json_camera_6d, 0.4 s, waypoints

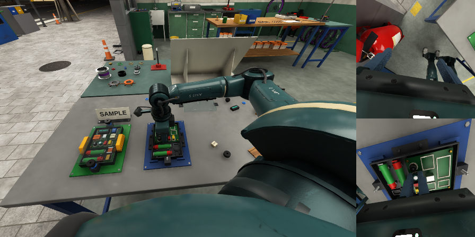R -58 79 554, 0 72 70, -10 -69 71, 12. L -568 185 156, 0 72 69, 80 -42 43, 110. Base. Head -37 44. Camera 478, 0 -72 -69
{"right": {"position": [-0.058, 0.079, 0.554], "rotation": [-0.995, 0.074, -0.071, -0.103, -0.694, 0.713], "gripper": 0.012}, "left": {"position": [-0.568, 0.185, 0.156], "rotation": [-0.598, -0.557, 0.577, 0.802, -0.415, 0.430], "gripper": 0.110}, "base": [0.000, 0.000, 0.000], "head": [-0.640, 0.768]}

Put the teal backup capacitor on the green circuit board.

{"right": {"position": [-0.058, 0.079, 0.554], "rotation": [-0.994, 0.076, -0.073, -0.105, -0.689, 0.717], "gripper": 0.027}, "left": {"position": [-0.568, 0.185, 0.156], "rotation": [-0.598, -0.557, 0.577, 0.802, -0.415, 0.430], "gripper": 0.110}, "base": [0.000, 0.000, 0.000], "head": [-0.640, 0.768]}
